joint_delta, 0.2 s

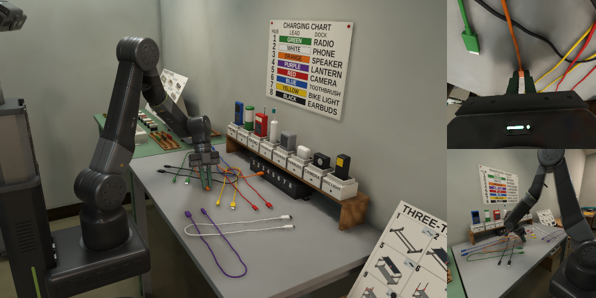R joints -26 32 105 -25 63 144, 438 28 18, -10 -47 -88, 98 -20 0, 11. Torso joints 325. Base. Camera -68 -1038 610, 44 82 -36, 88 -47 1

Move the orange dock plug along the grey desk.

R499501500500500501513 B500500500
